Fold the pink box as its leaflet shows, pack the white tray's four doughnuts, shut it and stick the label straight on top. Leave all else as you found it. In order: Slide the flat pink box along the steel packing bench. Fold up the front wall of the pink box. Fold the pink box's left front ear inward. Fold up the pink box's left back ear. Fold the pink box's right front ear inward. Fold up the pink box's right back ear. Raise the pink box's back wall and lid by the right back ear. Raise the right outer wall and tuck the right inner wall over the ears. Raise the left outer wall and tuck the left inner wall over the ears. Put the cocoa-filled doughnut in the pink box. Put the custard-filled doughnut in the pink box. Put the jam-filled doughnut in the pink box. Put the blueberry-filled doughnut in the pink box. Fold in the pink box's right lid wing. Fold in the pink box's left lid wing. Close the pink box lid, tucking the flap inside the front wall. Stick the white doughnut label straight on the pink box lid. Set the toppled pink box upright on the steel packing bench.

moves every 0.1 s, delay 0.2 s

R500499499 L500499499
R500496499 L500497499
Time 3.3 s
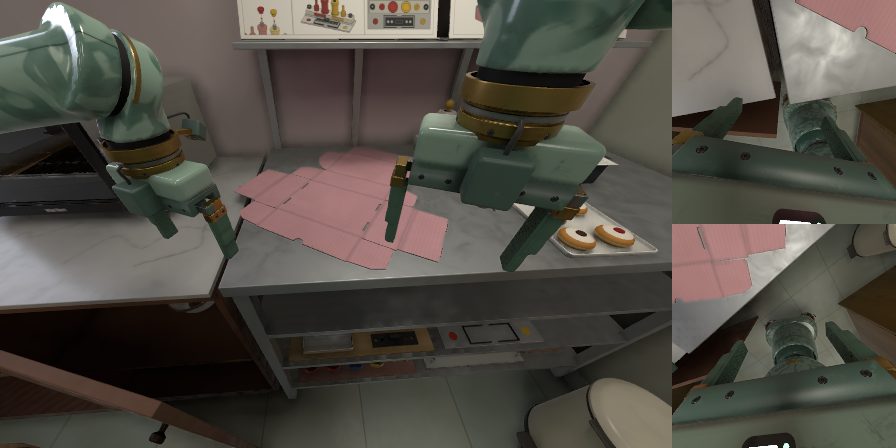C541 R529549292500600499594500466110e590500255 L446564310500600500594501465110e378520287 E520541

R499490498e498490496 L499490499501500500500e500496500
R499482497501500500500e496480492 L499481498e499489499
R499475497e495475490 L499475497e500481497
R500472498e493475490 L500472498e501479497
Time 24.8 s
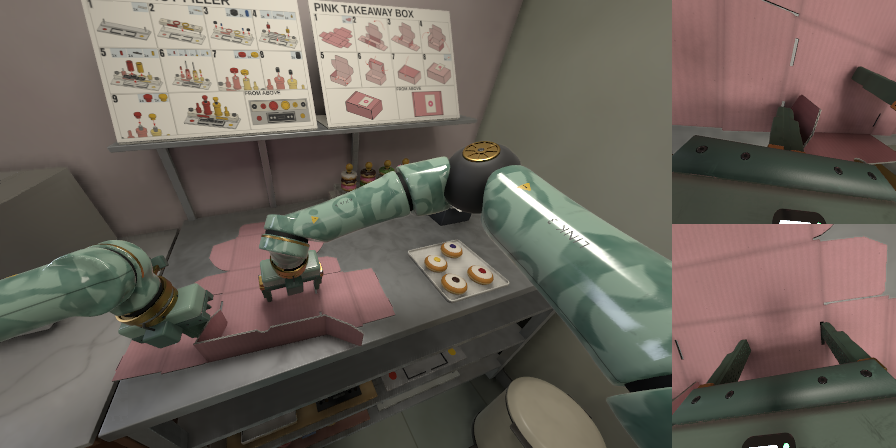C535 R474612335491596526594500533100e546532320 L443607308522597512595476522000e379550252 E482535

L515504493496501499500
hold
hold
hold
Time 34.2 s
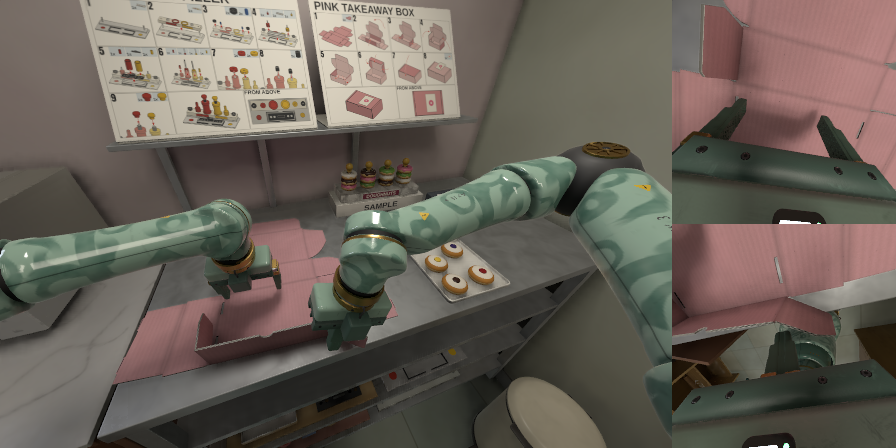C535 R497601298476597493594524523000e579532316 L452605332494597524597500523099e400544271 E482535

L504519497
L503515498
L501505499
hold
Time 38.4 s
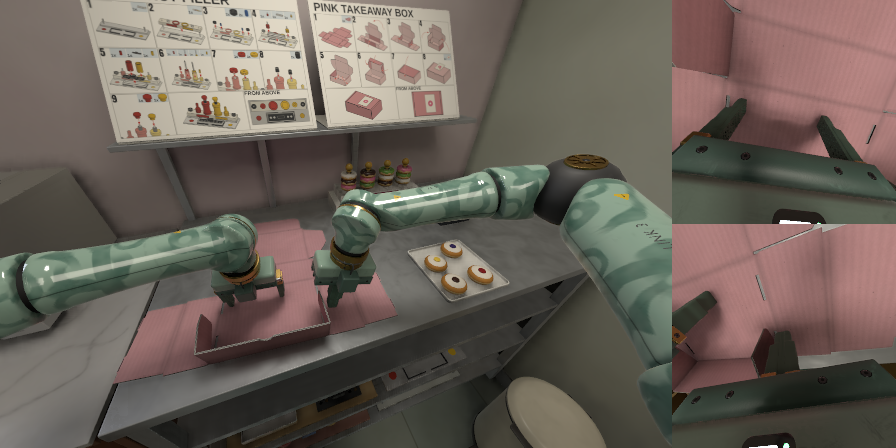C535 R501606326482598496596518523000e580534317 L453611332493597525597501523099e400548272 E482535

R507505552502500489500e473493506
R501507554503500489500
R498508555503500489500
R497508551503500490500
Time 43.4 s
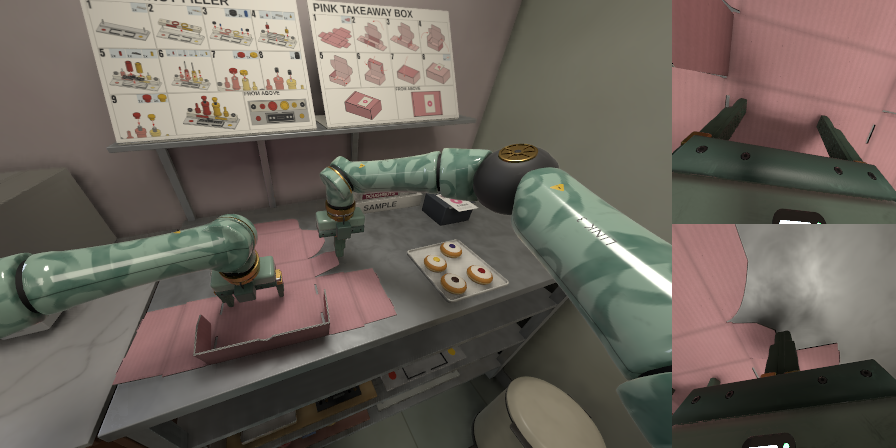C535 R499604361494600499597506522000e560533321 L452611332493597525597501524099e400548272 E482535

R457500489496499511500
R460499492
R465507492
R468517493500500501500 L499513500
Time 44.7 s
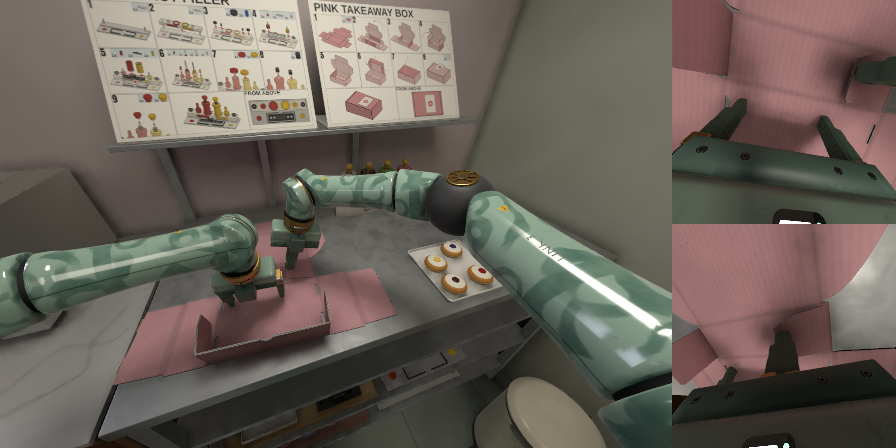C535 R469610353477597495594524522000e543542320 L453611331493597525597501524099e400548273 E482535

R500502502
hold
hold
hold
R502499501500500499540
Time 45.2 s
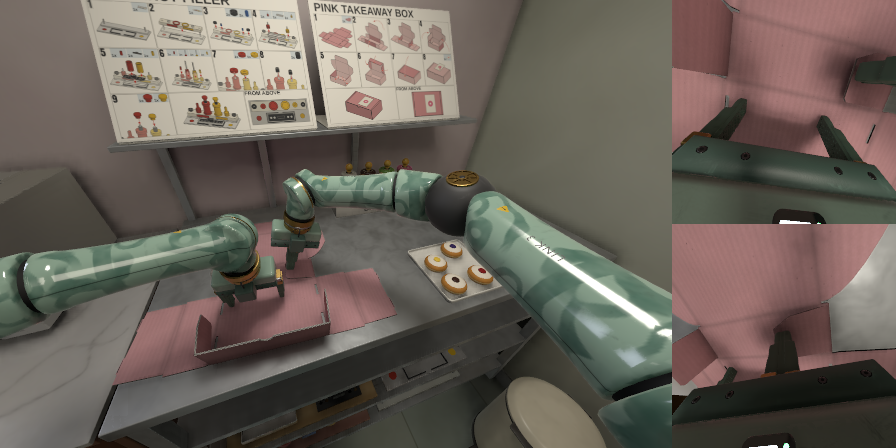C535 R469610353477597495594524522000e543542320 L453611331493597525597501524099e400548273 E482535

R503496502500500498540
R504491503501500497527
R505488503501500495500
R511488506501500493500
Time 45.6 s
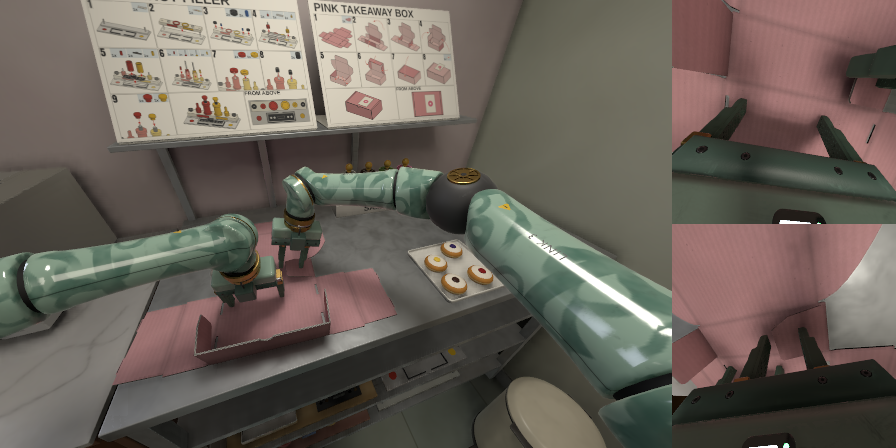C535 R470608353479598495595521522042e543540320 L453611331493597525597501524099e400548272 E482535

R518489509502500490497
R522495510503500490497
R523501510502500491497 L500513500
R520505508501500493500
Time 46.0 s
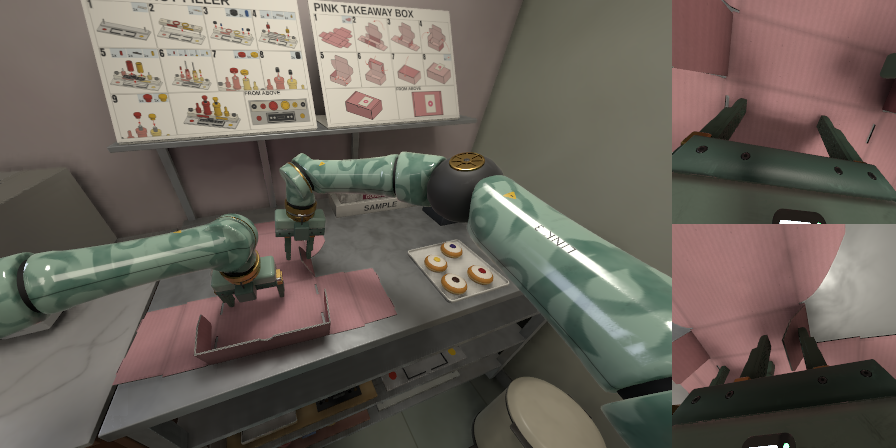C535 R477603356492600499597508523039e542535320 L453611331493597525597500524099e401548273 E482535

R514505506501500494497
R507504504
R502502502500500499497
hold
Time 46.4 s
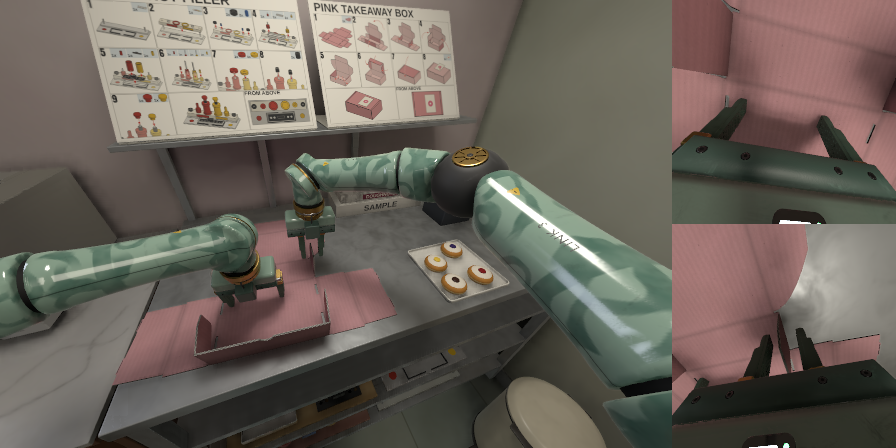C535 R484604358500600500597500523033e542534319 L453611331493597525597501524099e400548272 E482535

R499501501500500500497
R499501501
R499501501500500500497
hold
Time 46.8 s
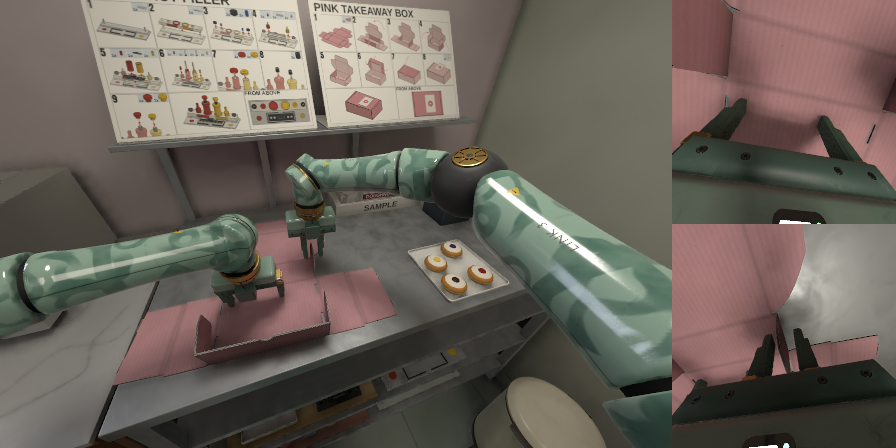C535 R484605358500600500597500523027e542534319 L453611331493597525597501524099e400548272 E482535

R500501501500500500497
hold
R500501501500500500497
hold
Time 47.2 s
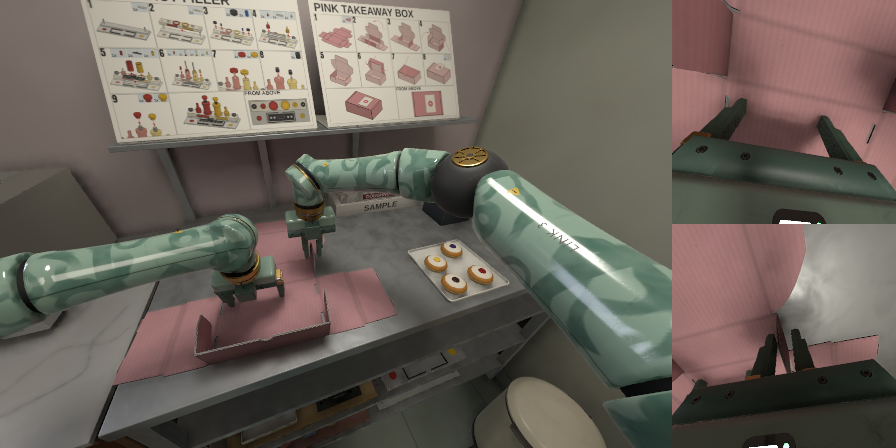C535 R484605358500600500597500523021e543534319 L453611331493597525597501524099e400548272 E482535

R499501501500500500497
hold
R500501501499500500497
hold
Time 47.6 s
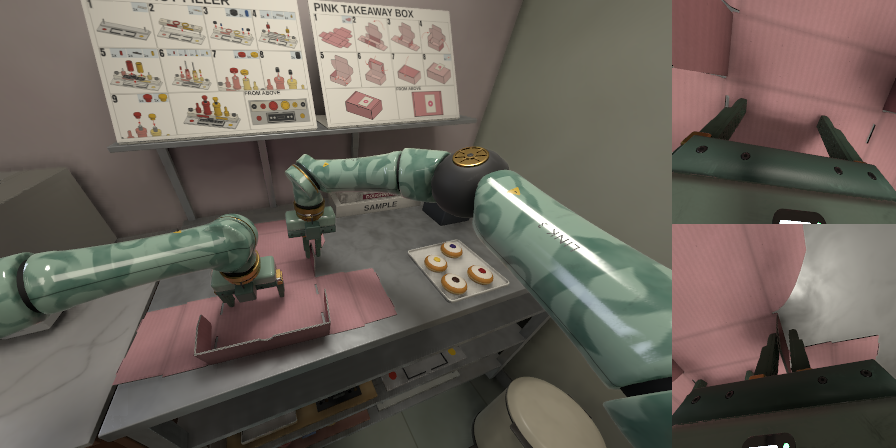C535 R484605358500600501597500523012e543534319 L453611331493597525597501524099e400548272 E482535

R500501501500500500497
hold
R499500501500500500497
hold
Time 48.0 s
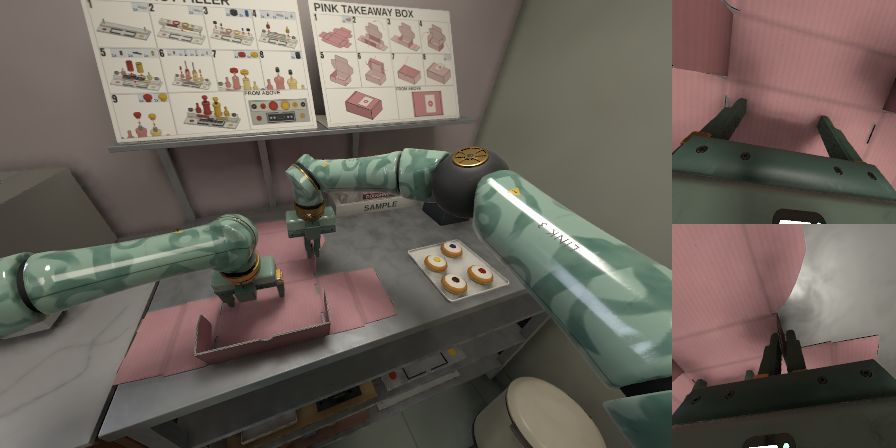C535 R484605358500600500597500523004e543534320 L453611331494597525597500524099e400548272 E482535

R501501502500500499497
hold
R502501503500501499500
R502501503500502499506
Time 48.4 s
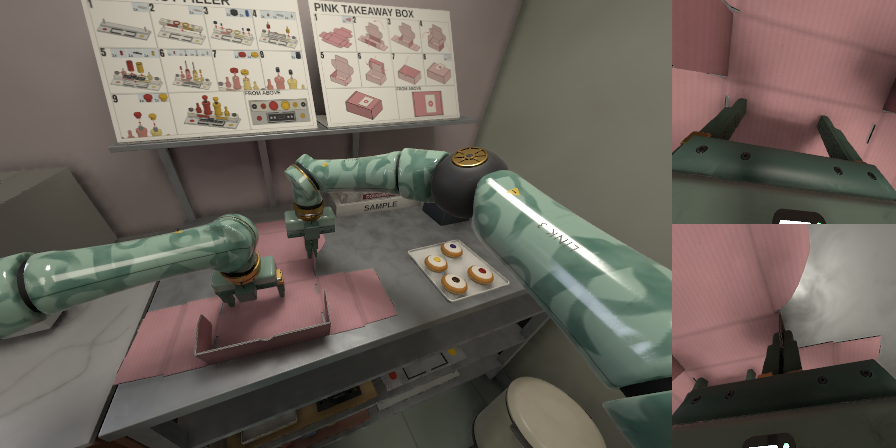C535 R483605358500600500597500524002e543534319 L453611331494597525597500523099e401548273 E482535

hold
hold
R502501503500501499500
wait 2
R503497498503501499500
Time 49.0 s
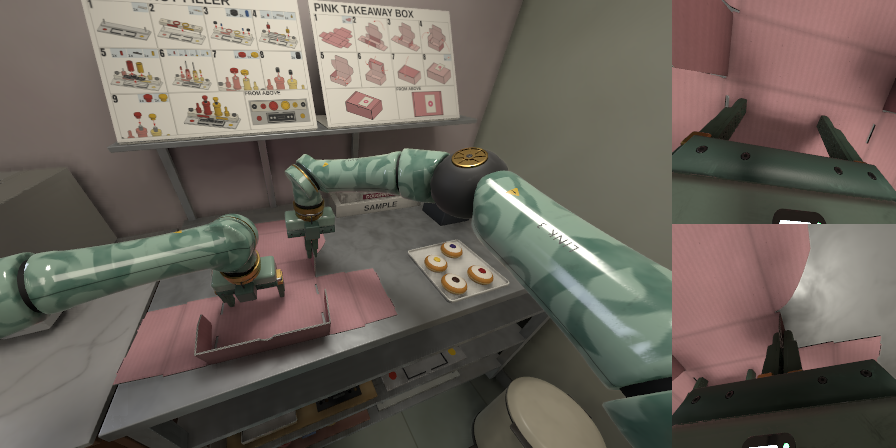C535 R483605358499600500597501524003e543534320 L453611332493597525597500523099e401548273 E482535

R505493493506501500500
R506490486507501501500
R507489481508501501506
R507491476509501502500
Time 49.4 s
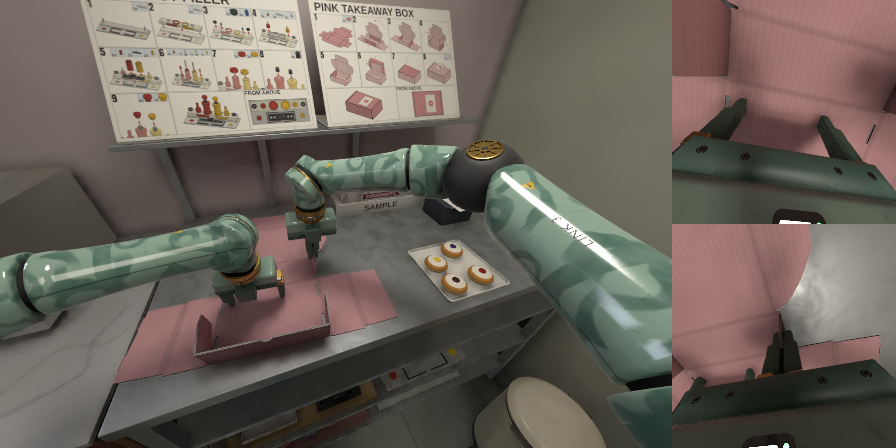C535 R484603355498600509597500523003e549530320 L453611331494597524597500522099e400548272 E482535

R506494473509499502500
R506500472509499502500
R506506472509499501500
R506514473509499501500
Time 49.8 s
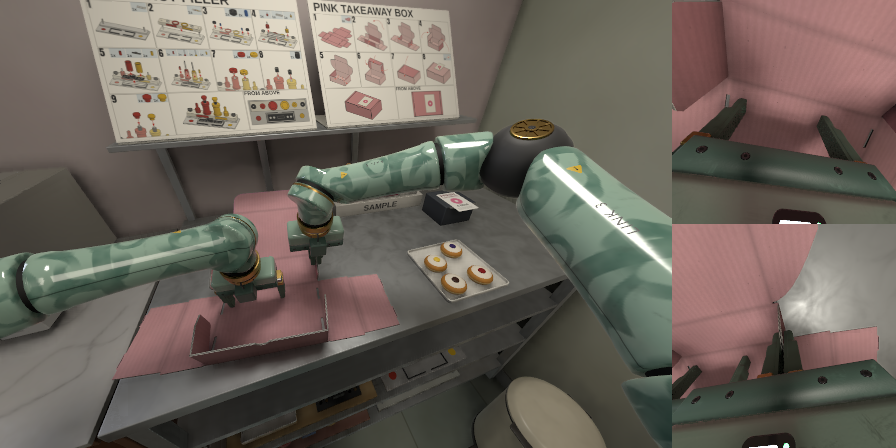C535 R487600345493596526598501522003e558525319 L453611331494597524598500522099e400548272 E482535

R506520476508499501500
R504525483505499500500
R503527491
R501521498499500499500 L498514501
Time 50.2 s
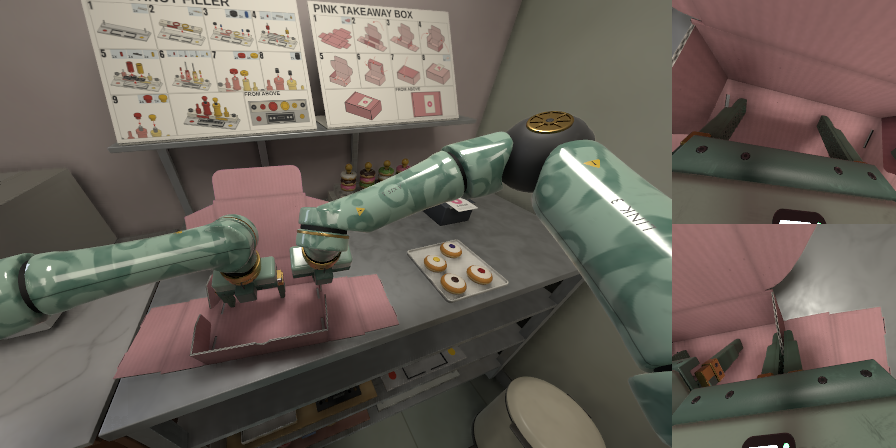C535 R489604336490591541597500523003e560524319 L453611332494597525598500522099e400548273 E482535

R501514501
hold
hold
R500513502
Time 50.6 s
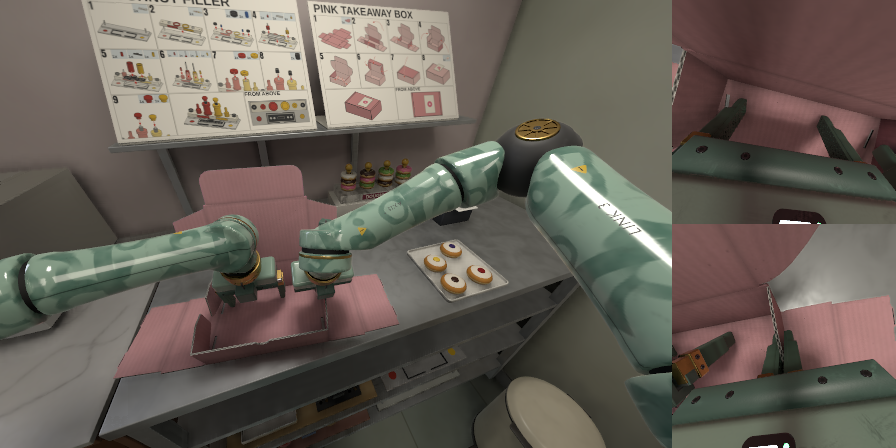C535 R489607335490591541597500523003e559526320 L453611332494597525598500522099e400548273 E482535

R500516501
R500515502
R500511504
hold
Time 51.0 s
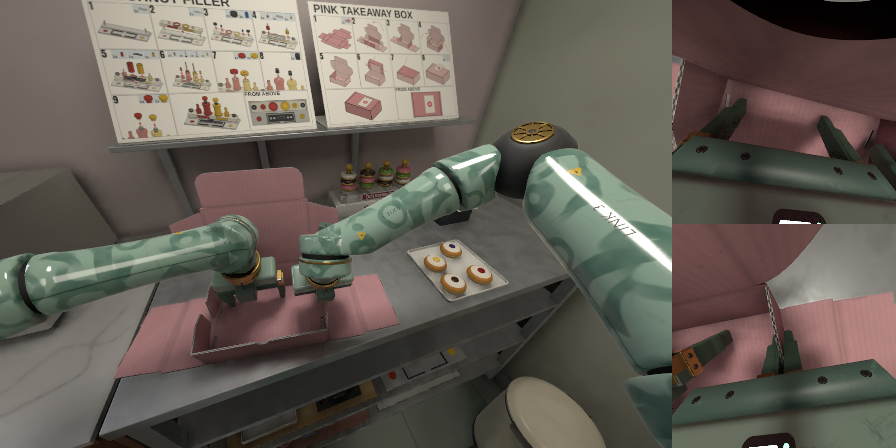C535 R489610334491591541597500523003e558527320 L453611332494597525598500522099e400548273 E482535

hold
R500509505503502501500
R501511505509503502500
R501511504511504502500
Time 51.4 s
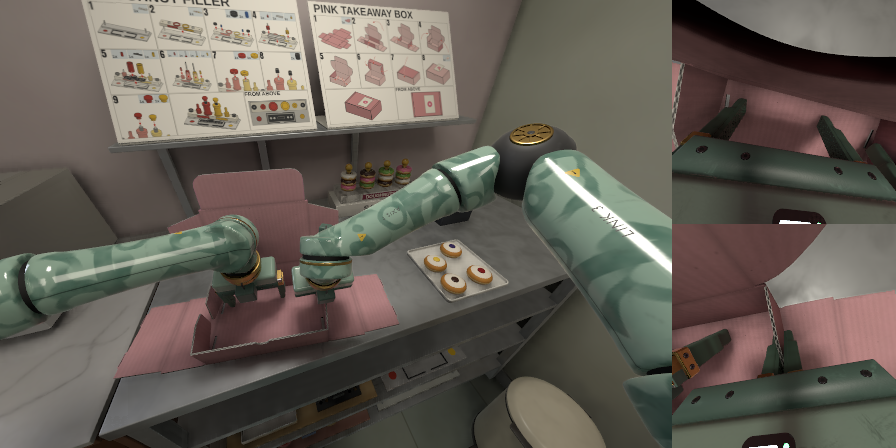C535 R489610334490590543597500522003e558527320 L453611332494597525597500522099e400548273 E482535

R502510504510504502500
R502510504509504502500 L497514501
hold
R502511503507503501500
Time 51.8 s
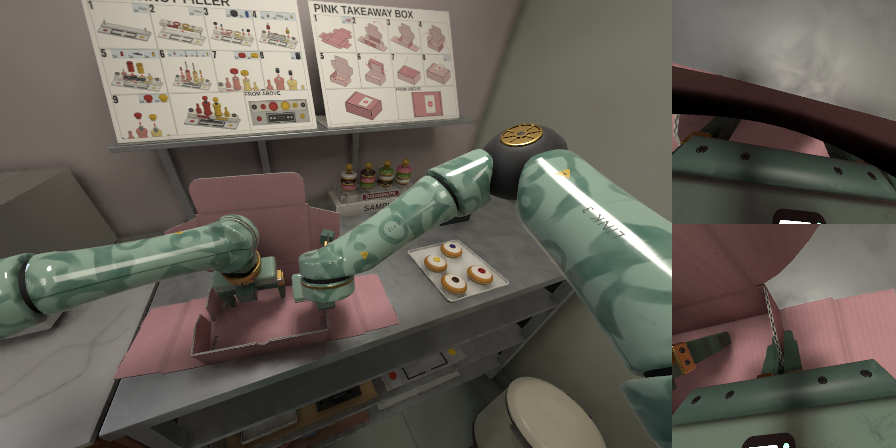C535 R489610334489585551598501520003e556527320 L453611331494597525597500523099e400548273 E482535

hold
hold
R502508503501502499500 L495498494503500500460
R502505503496502498500 L493481486507500501460
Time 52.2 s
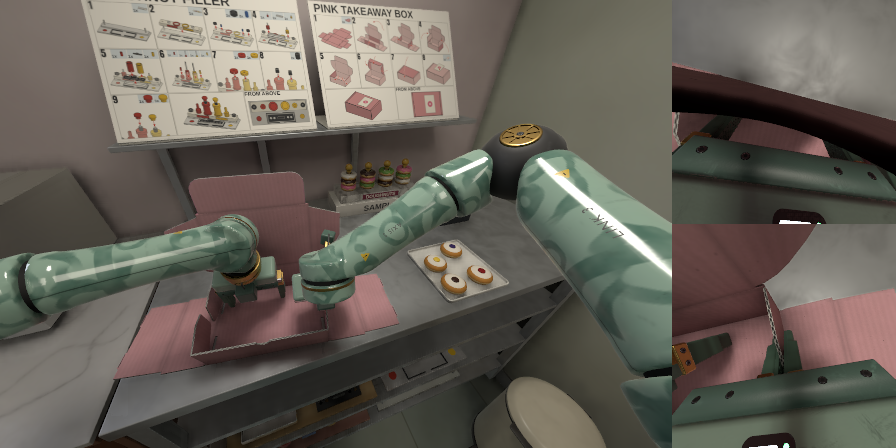C535 R489610334489585552598501520003e556527320 L453611331494597525597500523099e400548273 E482535

R502502503493502498500 L494464483510501501460
R502500503491502499500 L495459482510501502481
R502500502493501499500 L491463481509501502500
L483470480509501502500
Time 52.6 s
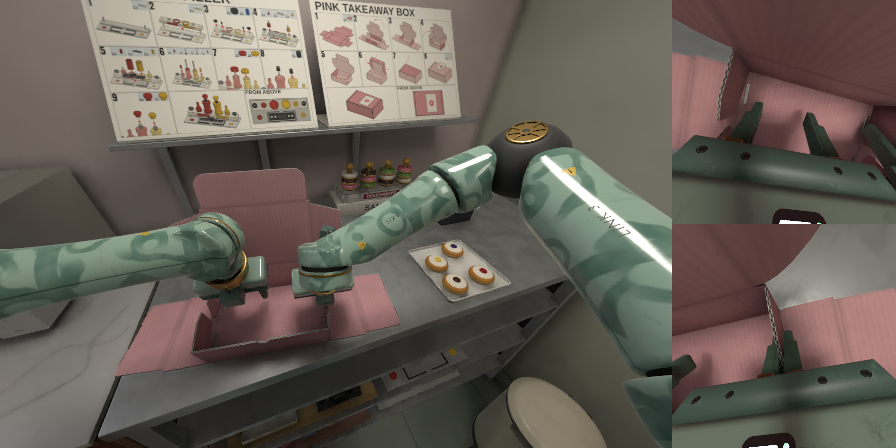C535 R490609334492590543598500518003e558526319 L451598324492592537598500521041e393539266 E482535

L473482479509501502500
L467495480509501502500
R500502500500500500500 L469512487508501501500
L477527496506501501500
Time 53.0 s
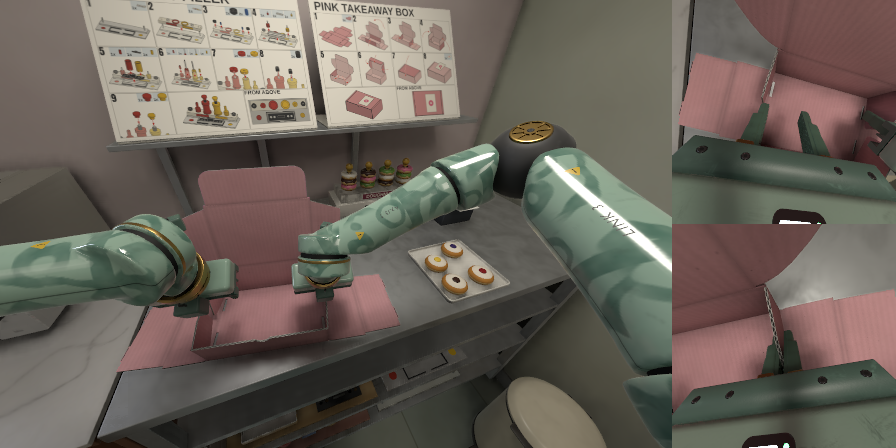C535 R490609334493591542598500518003e558526319 L440590315490586550598500520041e381536254 E482535

L487537504504501501500
L495538507
L499525505
L500508502
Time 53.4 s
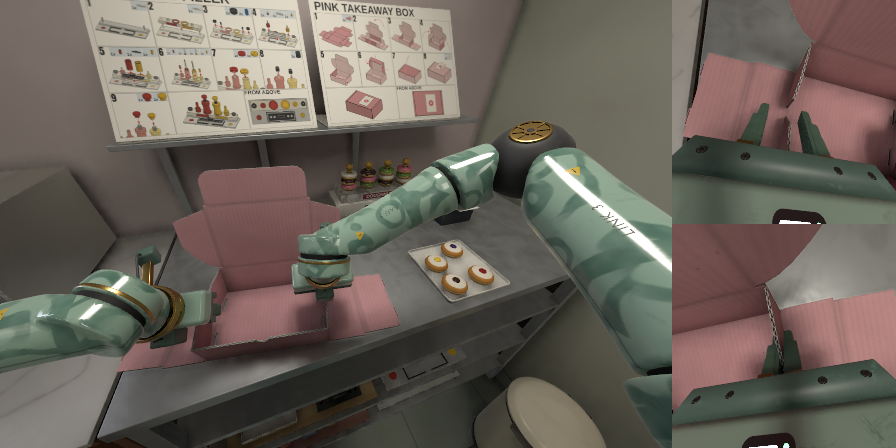C535 R490609334493591542598500518003e558526319 L433604316490582556598499518041e376548248 E482535

hold
hold
L503496505499501501497
L505493510499502501500
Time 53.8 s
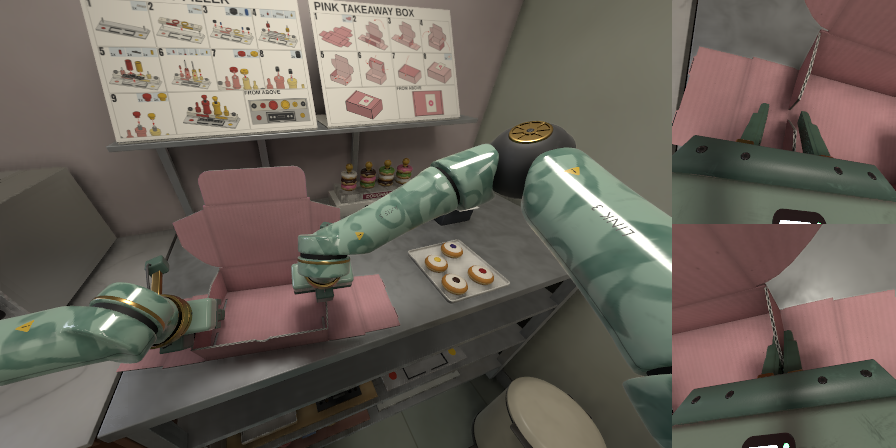C535 R490609334493591542598500518003e558526319 L433606316490582556598499518041e377549249 E482535

L506495508499502500497
L505498503
L503500500500500500497
hold
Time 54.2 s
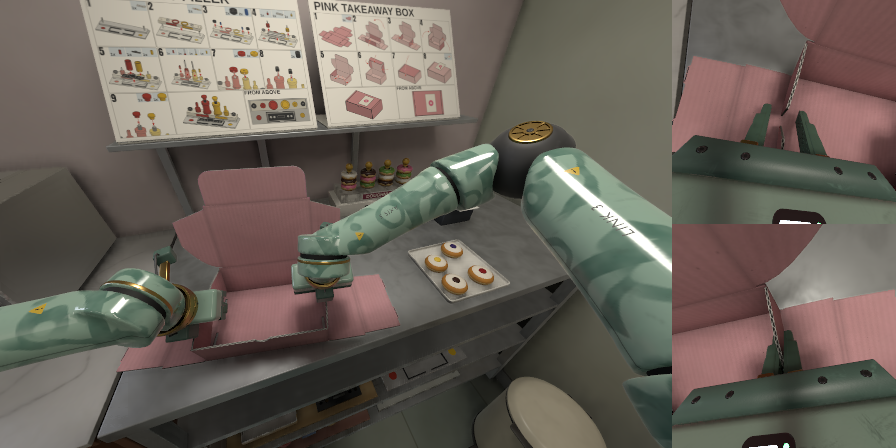C535 R490609334493591542598500518003e558526319 L435604319491583555599500516035e378548252 E482535

L500500499500500500497
hold
L500500500500500500497
hold
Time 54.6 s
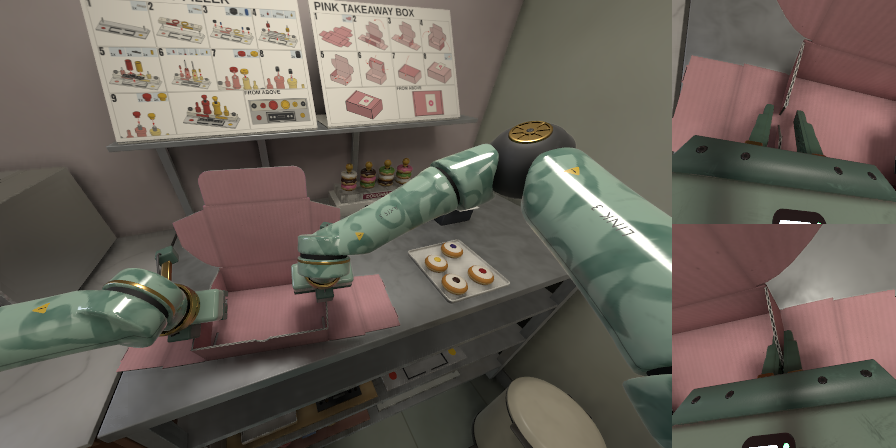C535 R490609334493591542598500518003e558526319 L435604319491583555599500516029e379548252 E482535

L500500500500500500497
hold
L500500500500500500497
hold
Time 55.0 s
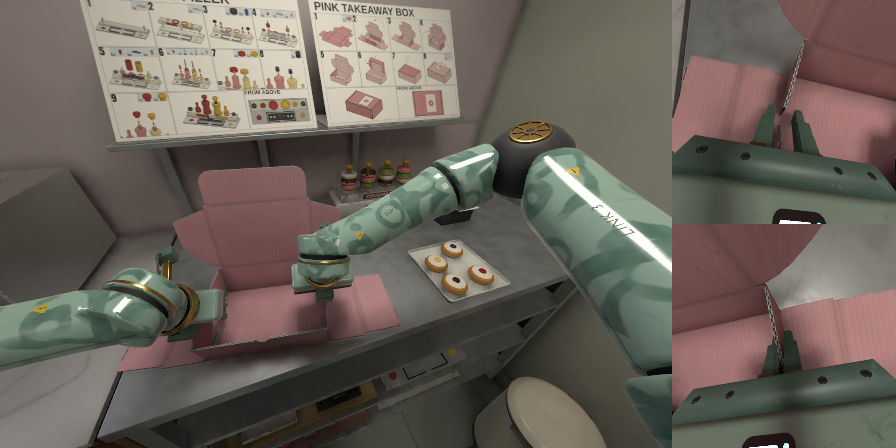C535 R490609334493591542598500518003e558526319 L435604319491583555599500516023e379548252 E482535

L500500500500500500497
hold
L500500500500500500497
hold
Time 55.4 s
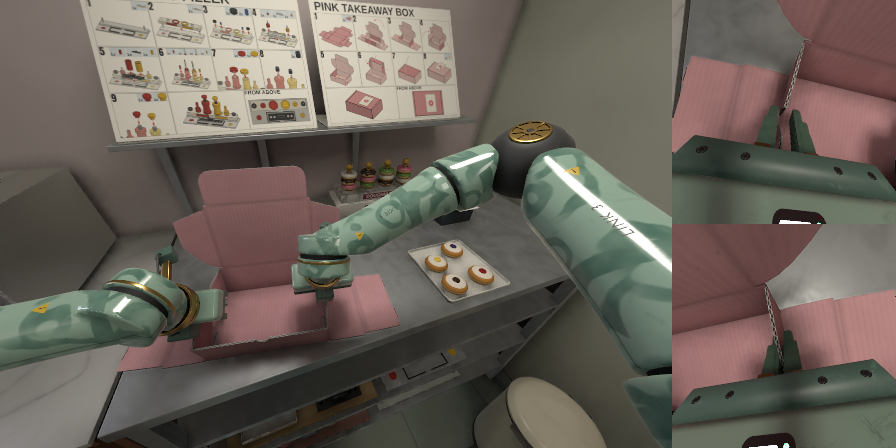C535 R490609334493591542598500518003e558526319 L435604319491583555599500516017e379548252 E482535

L500500500500500500497
hold
L500500500500500500497
hold
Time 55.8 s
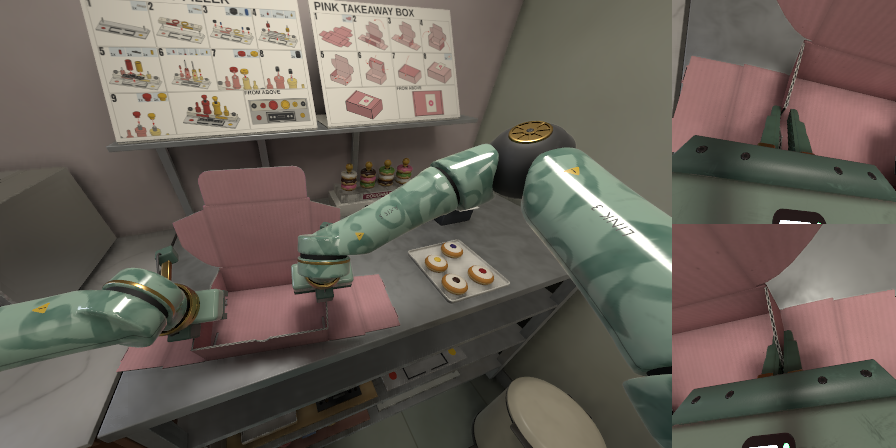C535 R490609334493591542598500518003e558526319 L435604319491583555599500516011e379548252 E482535

L500500499500500500497
hold
hold
hold
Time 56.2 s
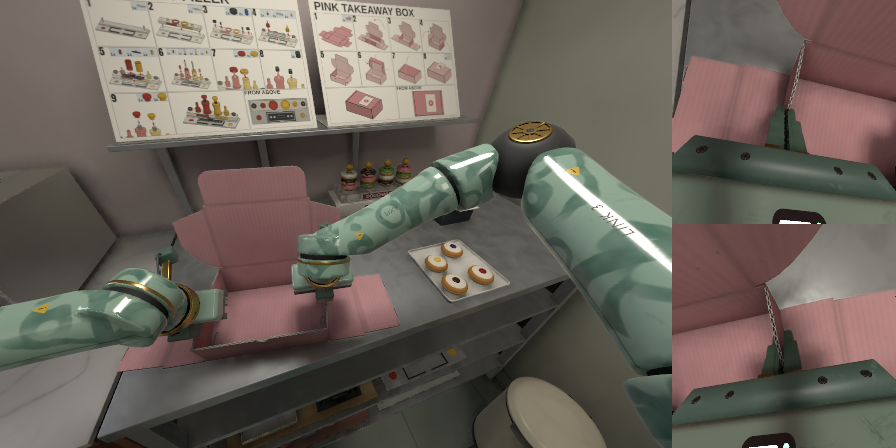C535 R490609334492591542598500518003e558526319 L435604319491583555599500516002e379548252 E482535

L500502500499500500500
L500505501498501499500
L500507502497501499500
R500502501 L499509502497500499500
L499511503497500499500
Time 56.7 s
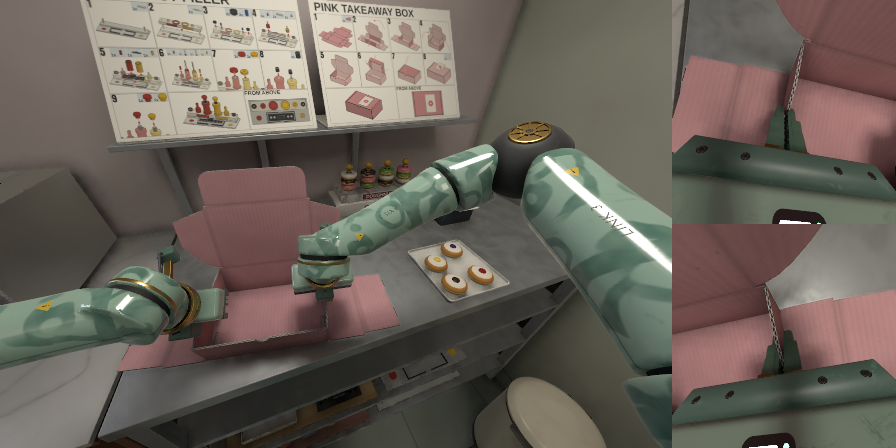C535 R490610334492590542598500518003e558526319 L435605320491584554599500516002e379548253 E482535

L499512503
L499511502498500500500
hold
hold
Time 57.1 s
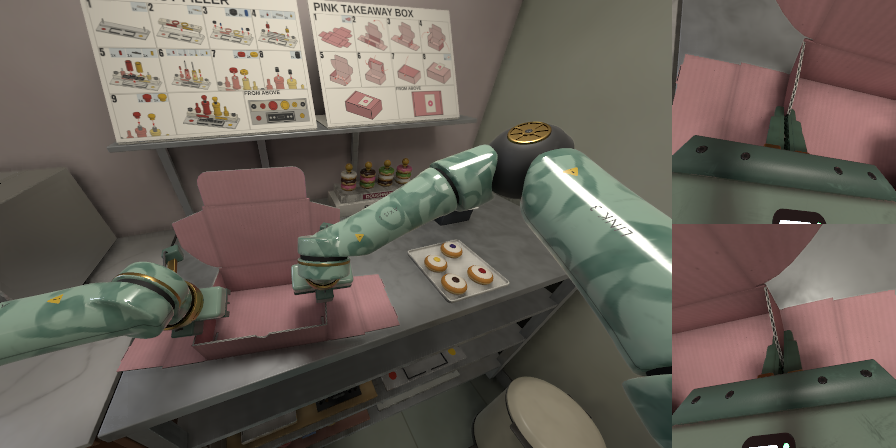C535 R490610334492590542598500519003e558526319 L435606320491586551599501516002e380548253 E482535

hold
R500498501499500500527
R501493499
R502478493
R504463487499501501500
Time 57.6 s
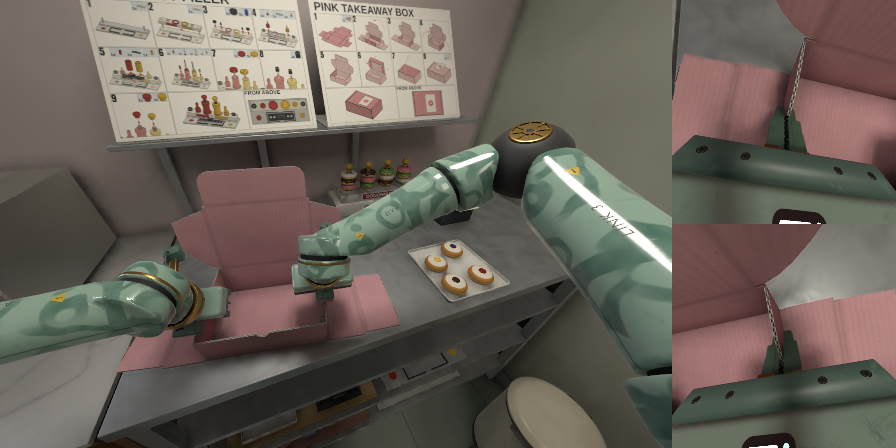C535 R490609334493590542598499519003e558525319 L435606320492586551599500516002e380548253 E482535

R505457484497503507500
R512462486495506511497
R524477495494508513500
R536490504494508515497
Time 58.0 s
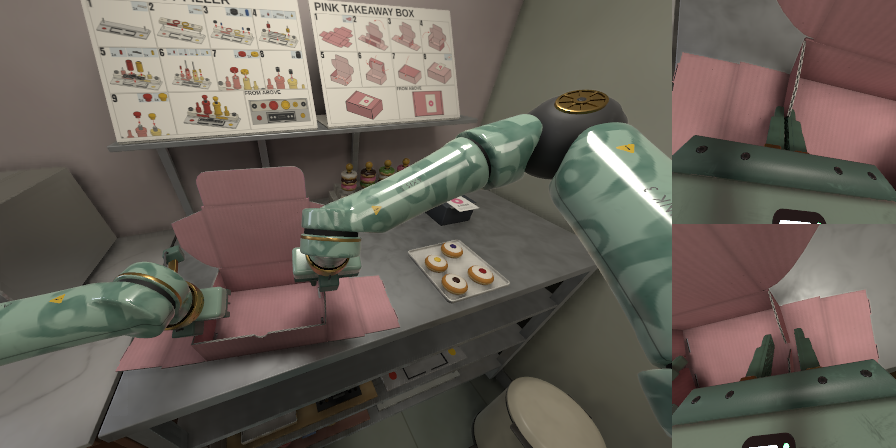C535 R495591328486591539599510512025e567517315 L435607320492586551599500516002e380549253 E482535

R542498509494508515500
R543501511494509515497
R542503511493509515500
R542503511494508514497
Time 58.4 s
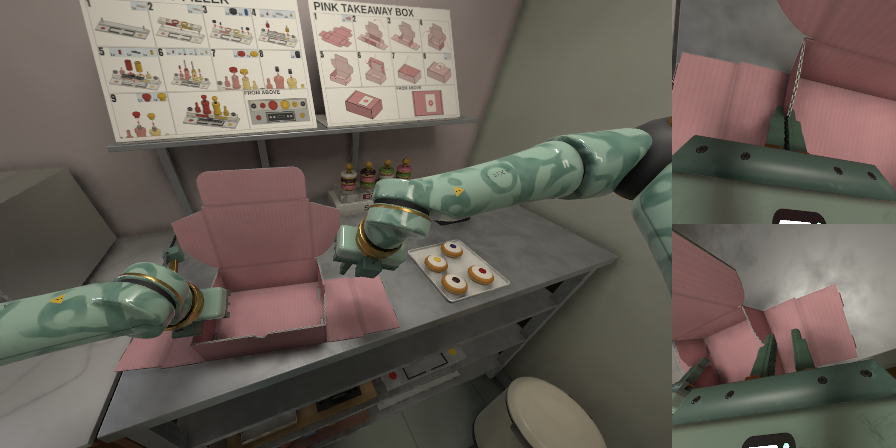C535 R510590331472590534595530499019e596526307 L435607320491586551599501516002e379549253 E482535

R543502511494509514500
R542502511494509514497 L499504500500500499500
R539509512494509514500 L499504500500500496500
R533517511494509515497 L498503500501500492500
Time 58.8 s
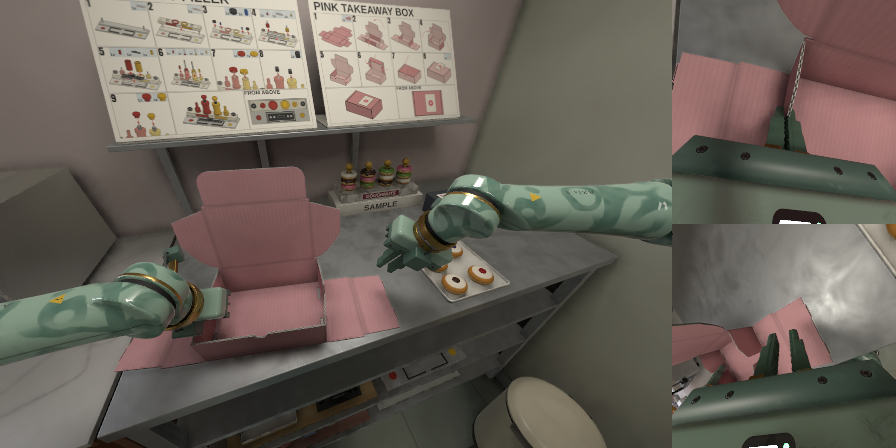C535 R531592337455584530584552482013e618538290 L435607320493586551599499516002e379549253 E482535

R517529509494508514500 L498503499501499490500
R499537505495507513497 L498503499501499491500
R480529500498503507500 L499503500501500494500
R469514495502498501497 L500503500500500498500
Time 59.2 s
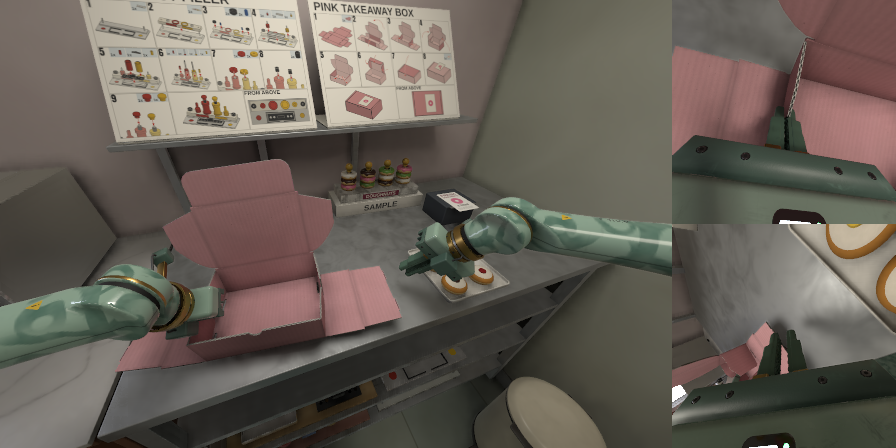C535 R536605339442576530569565468004e625545281 L434607320503585553598487516002e376551248 E482535

R470496495505494498500e486492521 L500503500499500503500
R479482496507492497500 L501503500499500507500
R484475496507491496500 L502503500498500509500
R481474496508489495500 L503503500498500509500
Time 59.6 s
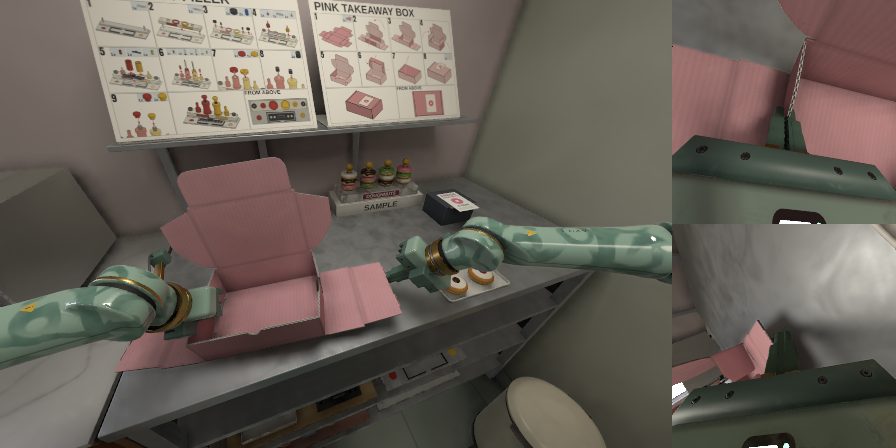C535 R525602338442575530573565480000e620543289 L434607320497586552598494516002e377550249 E482535

R477474496509488495500 L502503500499500505500
R474475495509488495530 L501503500
R474480495509488495500 L500506501
R475486495509489496540 L500508501499500500500
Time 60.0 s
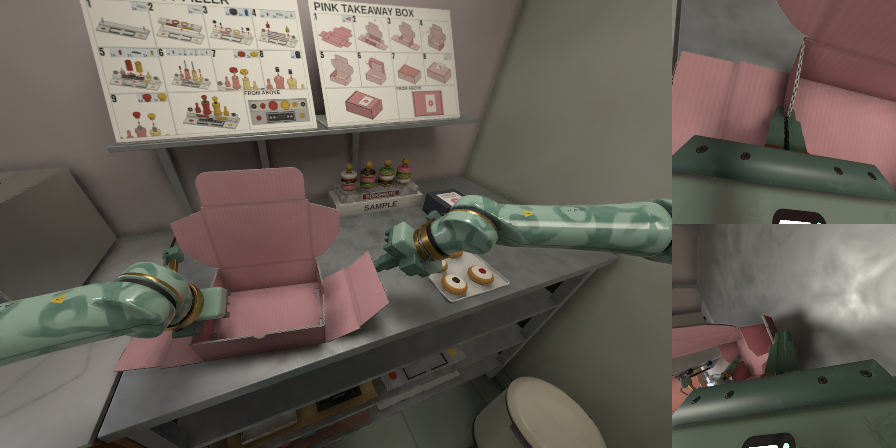C535 R517592336442576530579561499006e615538294 L435607320491586551599501516002e379549253 E482535

R473492496505493498526 L500511502
R470497496e475490520 L501512503498500499500
R466502494500500500500 L500508502
R464507494
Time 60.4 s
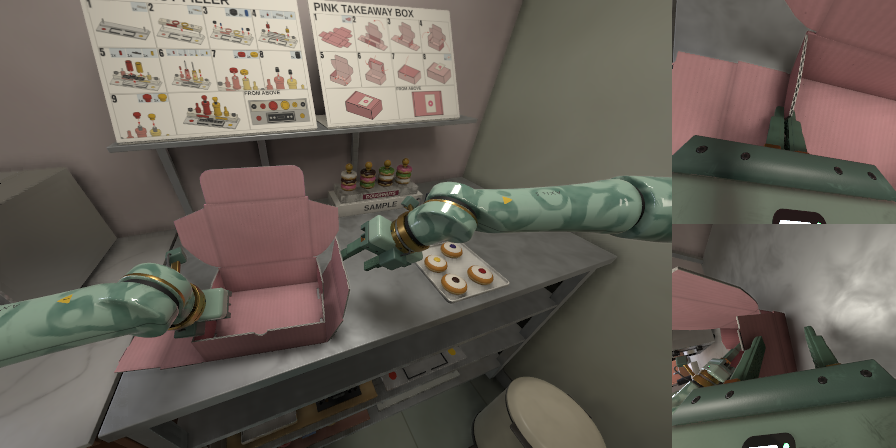C535 R503588334442576530581557513056e606533303 L435609321492587549599501516003e380550254 E482535

R471514496
R479520497
R481521498501501500500
R480520498502501498497
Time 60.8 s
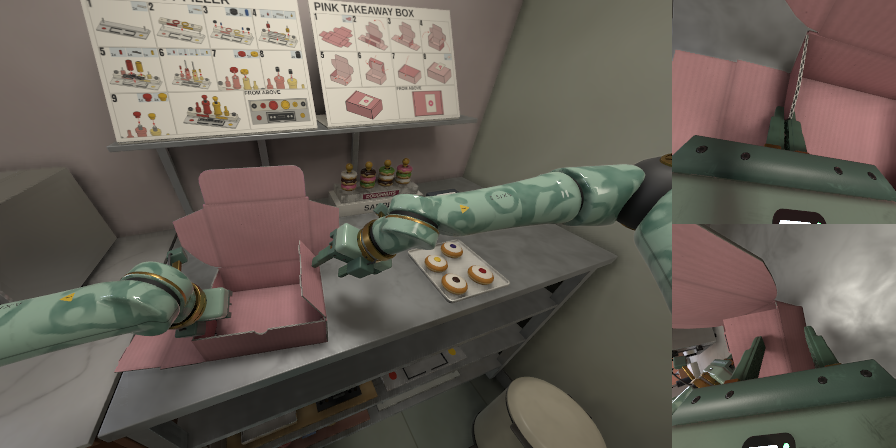C535 R492592332441575530581558513056e594534311 L435609321492587549599500516002e380550254 E482535

R486519499504502493500 L500505501
R495518501506503489500
R500514502504502491500
hold
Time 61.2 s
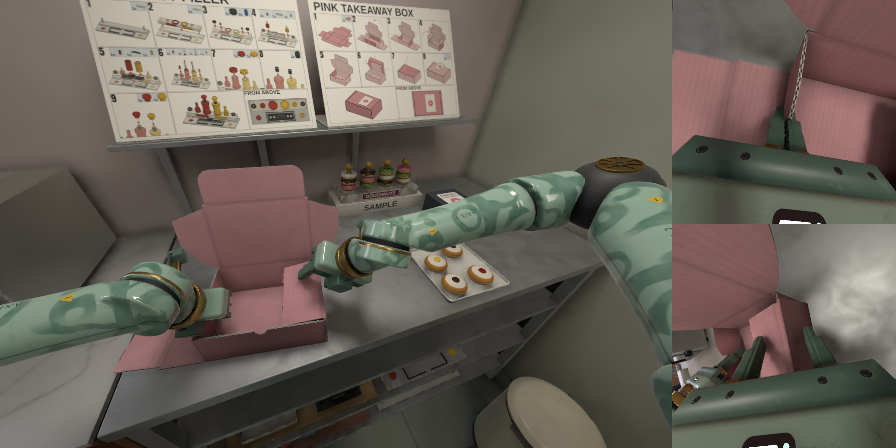C535 R486600332450578538586549514054e583535316 L435609321492587549599500516002e380550254 E482535

hold
hold
R501501501
hold
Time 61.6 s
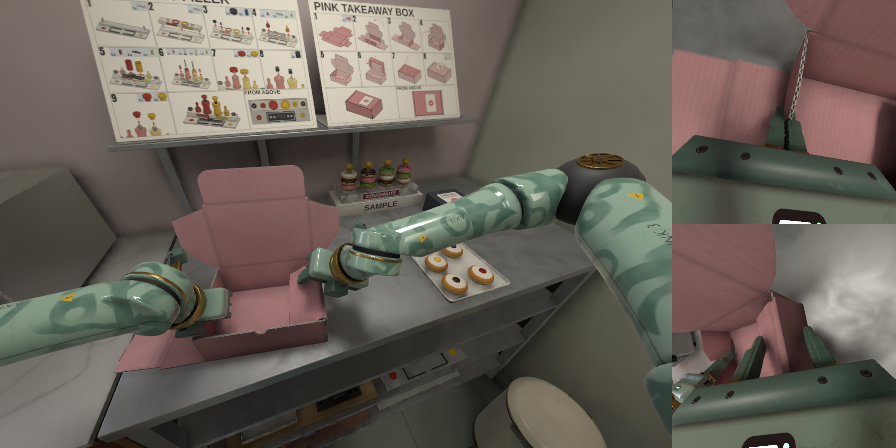C535 R486601332451578538587548514054e582535316 L435609321492587549599500516002e380550254 E482535

hold
L500506500499500500497
L500508499498500500500
L500510497496500499500
L500511496495500499504
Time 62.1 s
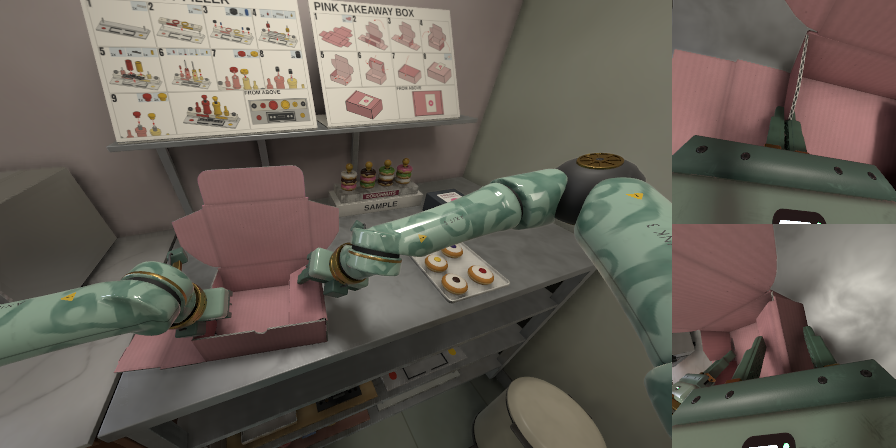C535 R486601332451578538587548514054e582535317 L435609321491587548599501516002e380550254 E482535

hold
hold
L501510497
hold
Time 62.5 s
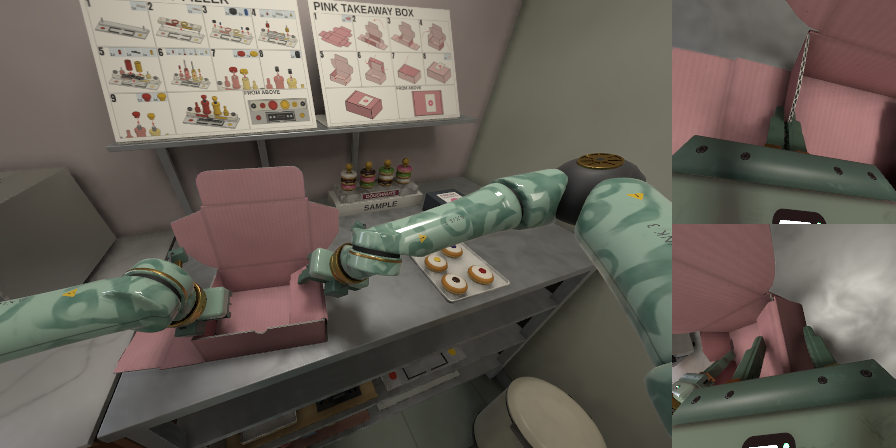C535 R486601332451579538587548514054e582535316 L435610320492589546599501516002e380550254 E482535

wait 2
R500503501502501496488
R500506501504502492500
R499508500505502491500
R499509500505501490490
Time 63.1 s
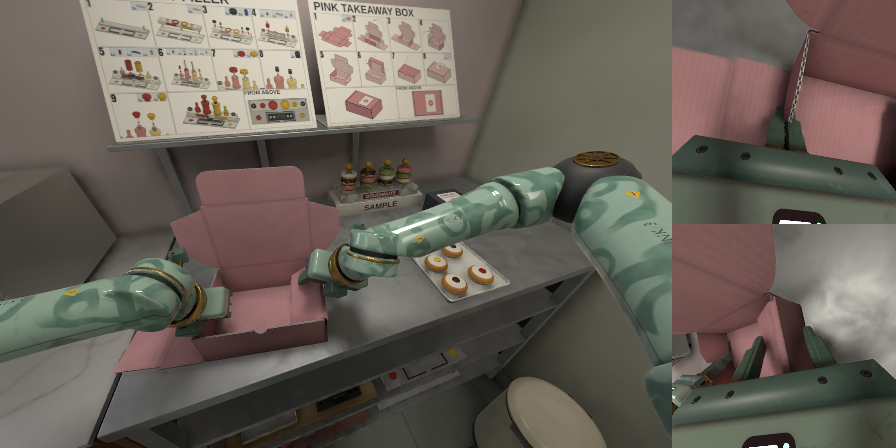C535 R486602332456580541590542514042e578534317 L435610320492589546599501516002e380550254 E482535

R501510501504501487489
R502510501503500484493 L500509498
R503509501502500482500
R502506500502500483490
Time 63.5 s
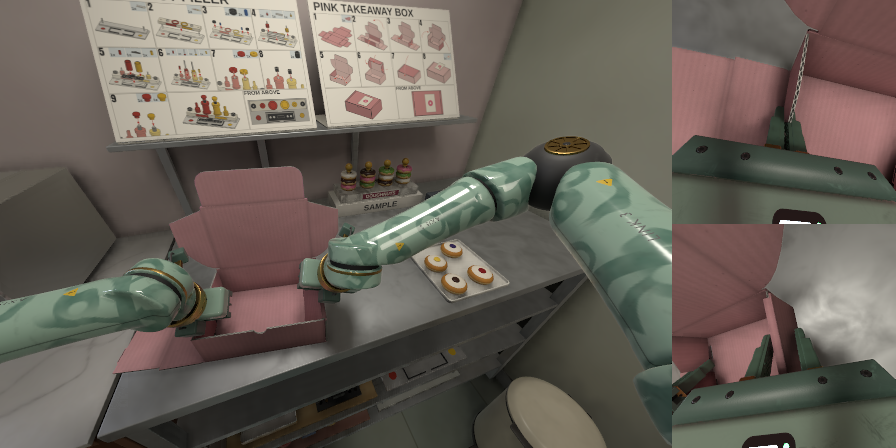C535 R487605332472584547596524515026e567529319 L435610320492589545599501516002e380550254 E482535

R504503500501501489481
R503501500
R503500500500500497500
R504498500501500495500
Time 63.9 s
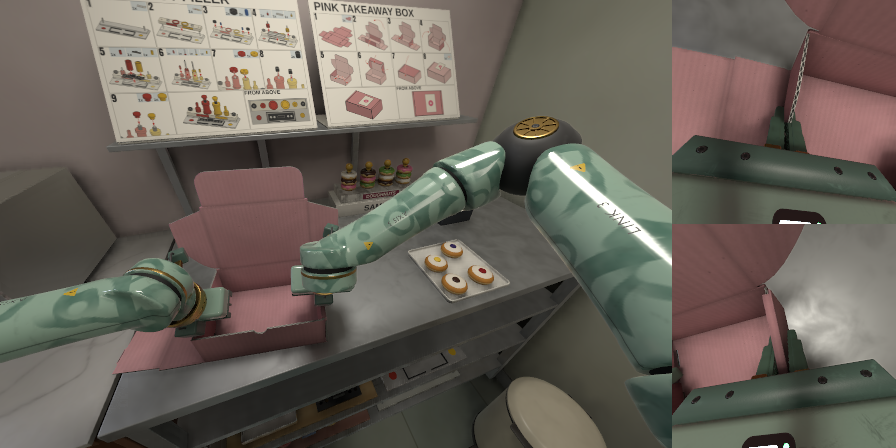C535 R489607332487586549599506515012e558524319 L435610320492589545599501516002e381550254 E482535

R504497501501501494500
R504496501501501494500
R504498501
R504500501500502498497
